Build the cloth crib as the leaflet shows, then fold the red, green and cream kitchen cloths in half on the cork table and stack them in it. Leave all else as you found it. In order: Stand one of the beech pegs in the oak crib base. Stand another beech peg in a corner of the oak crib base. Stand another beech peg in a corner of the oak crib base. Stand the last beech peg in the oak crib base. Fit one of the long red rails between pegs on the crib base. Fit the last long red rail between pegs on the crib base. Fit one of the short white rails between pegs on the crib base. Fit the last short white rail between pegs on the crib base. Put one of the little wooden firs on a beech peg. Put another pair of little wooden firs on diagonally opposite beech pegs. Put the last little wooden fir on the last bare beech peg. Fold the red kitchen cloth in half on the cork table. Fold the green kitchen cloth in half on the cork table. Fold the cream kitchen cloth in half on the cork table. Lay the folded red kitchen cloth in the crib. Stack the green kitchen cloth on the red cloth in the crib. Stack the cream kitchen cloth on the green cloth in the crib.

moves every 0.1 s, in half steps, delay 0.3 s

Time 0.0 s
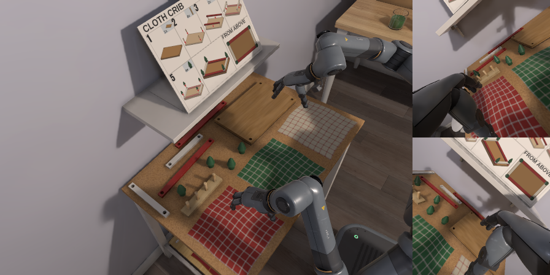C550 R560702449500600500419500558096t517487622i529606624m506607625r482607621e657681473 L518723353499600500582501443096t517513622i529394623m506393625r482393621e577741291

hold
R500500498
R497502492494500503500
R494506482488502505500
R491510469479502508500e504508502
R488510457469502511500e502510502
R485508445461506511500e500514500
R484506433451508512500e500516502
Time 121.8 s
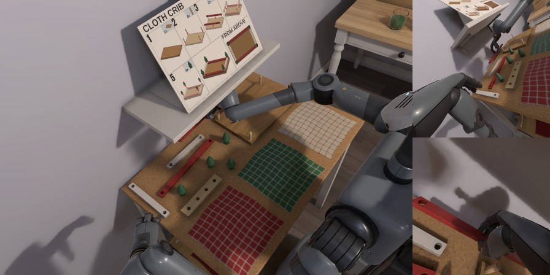C550 R481746478493599508435489575020t515547619i527582625m506585624r487538560e592691450 L441726334496597526516526405096t517513622i529394623m506393625r482393621e514737283

R562500543500504500500
R562496545500504500500
R560500545
R556500547e550492520
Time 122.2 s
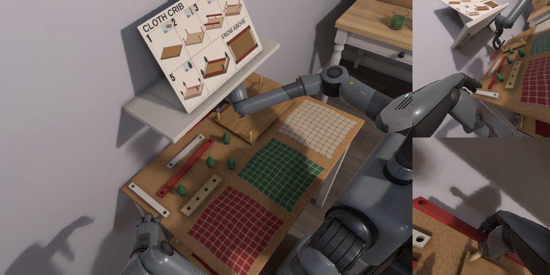C550 R491744485492599509439488578020t515547619i527582625m506585624r487538560e599689455 L441726334496597526516526405096t517513622i529394623m506393625r482393621e514738283

R554500550500500500500e548492518
R555502552e546492516
R555502552e547492512
R552498550
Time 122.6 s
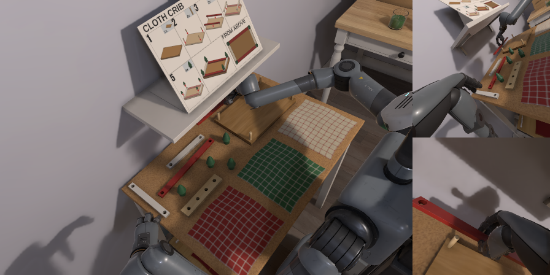C550 R503744495492599509440488579020t515547619i527582625m506585624r487538560e611688460 L441726334496597526516526405096t517513622i529394623m506393625r482393621e514738283

R546500544
R537500535
R524500524
R515500515
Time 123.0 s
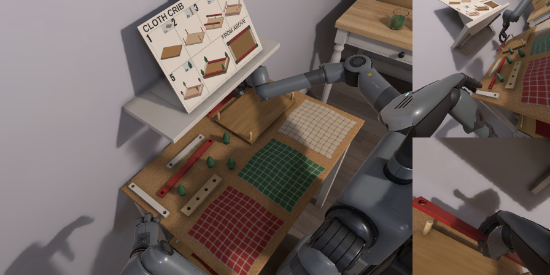C550 R515744506492599509440488579020t515547619i527582625m506585624r487538560e621686463 L441726334496597526516526405096t517513622i529394623m506393625r482393621e514738283

R509500509
R506498505
hold
hold
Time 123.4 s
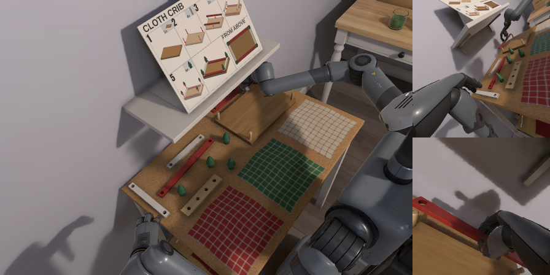C550 R520744510492599509440488579020t515547619i527582625m506585624r487538560e626686464 L441726334496597526516526405096t517513622i529394623m506393625r482393621e514738283

hold
R502500498
R504500496
R506500496
R506500496
R505500494
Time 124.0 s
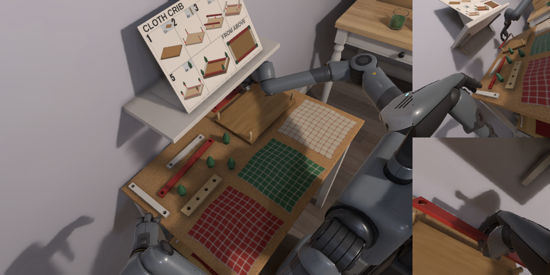C550 R520744510492599509440488579020t515547619i527582625m506585624r487538560e626686464 L441726334496597526516526405096t517513622i529394623m506393625r482393621e514738283

R507498493
R507498493
R507500493
R507502491
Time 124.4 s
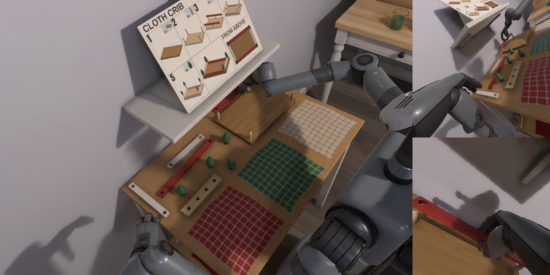C550 R521745509492599509440488579020t515547619i527582625m506585624r487538560e628686464 L441726334496597526516526405096t517513622i529394623m506393625r482393621e514738283

R505502494
R504506498
R502508500
R500510500
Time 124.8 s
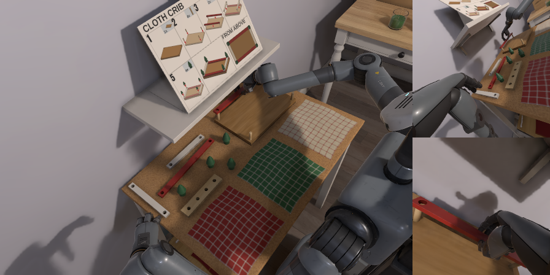C550 R523745508492599509440488579020t515547619i527582625m506585624r487538560e630686464 L441726334496597526516526405096t517513622i529394623m506393625r482393621e514738283

R500510500
R500508500
R500506500
hold
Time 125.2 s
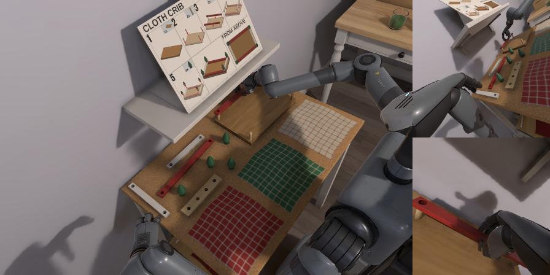C550 R523746508492599509440488579020t515547619i527582625m506585624r487538560e630687464 L441726334496597526516526405096t517513622i529394623m506393625r482393621e514738283

hold
hold
hold
hold
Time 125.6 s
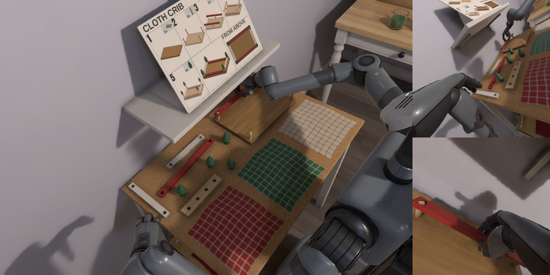C550 R523748508492599509440488579020t515547619i527582625m506585624r487538560e630687464 L441726334496597526516526405096t517513622i529394623m506393625r482393621e514738283

R500502498
R500506498
R502510500
R502512500
R500514500
R500514500
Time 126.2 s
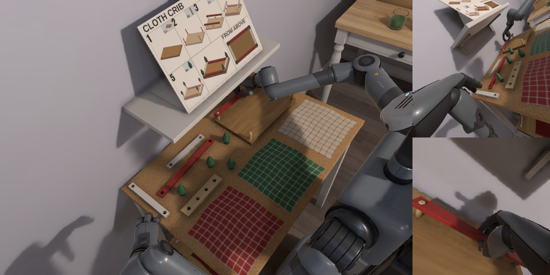C550 R523749507492599509440488579020t515547619i527582625m506585624r487538560e630688464 L441726334496597526516526405096t517513622i529394623m506393625r482393621e514738283

R500514500e494498501
R502516500e496500500
R500514500
R502516500
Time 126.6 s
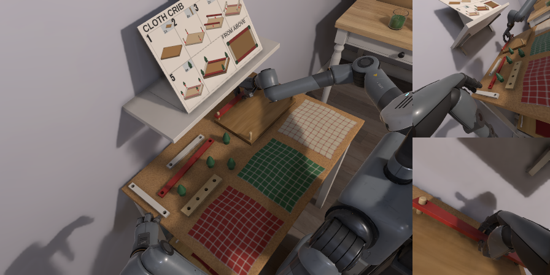C550 R523752507492599509440488579020t515547619i527582625m506585624r487538560e629689464 L441726334496597526516526405096t517513622i529394623m506393625r482393621e514738283

R500512500
R500508500
R500504500
hold
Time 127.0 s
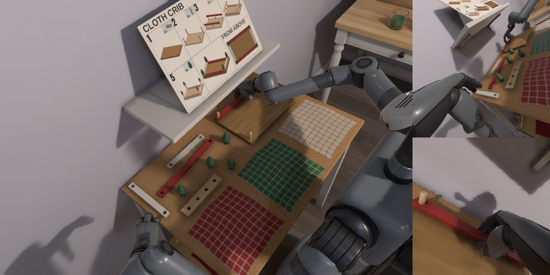C550 R523755507492599509440488579020t515547619i527582625m506585624r487538560e629690464 L441726334496597526516526405096t517513622i529394623m506393625r482393621e514737283

R502502500
hold
Rt507504500i500502499
R500502500t509508499i500504499
Rt509509498
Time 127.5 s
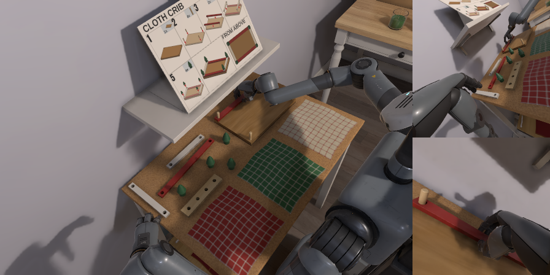C550 R523756507492599509440488579019t515548619i527582625m506585624r487538560e629691464 L441726334496597526516526405096t517513622i529394623m506393625r482393621e514737283

Rt509512496i500503499
Rt508512494i500499500
Rt506510495
hold
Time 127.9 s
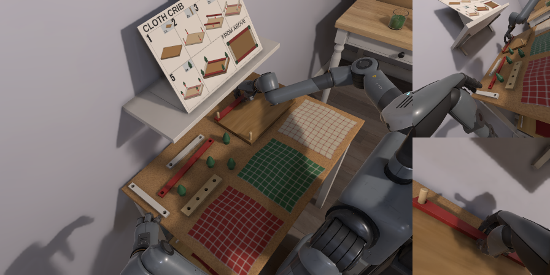C550 R524756508492599509440488579021t519549620i527585624m506587624r487538560e629690464 L441726334496596526516526405096t517513622i529394623m506393625r482393621e514737283

Rt496500499i501506500m500507500
Rt493498499i501509499m500509500
Rt492496499i501509499m500509500
Rt493498499
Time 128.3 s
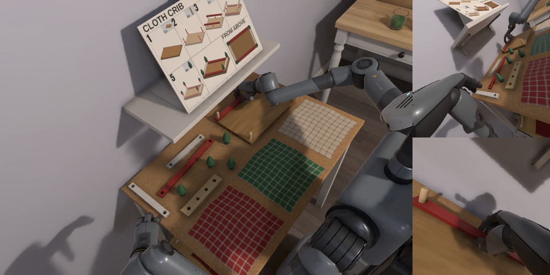C550 R524756508492599509440488579021t522550620i527586624m506588624r487538560e629690464 L441726334496597526516526405096t517513622i529394623m506393625r482393621e514737283

Rt498502498i500501500m500499500
Rt503506497i500500501
Rt509510496m500497500
R502500502t509513495 L500500502500502502500
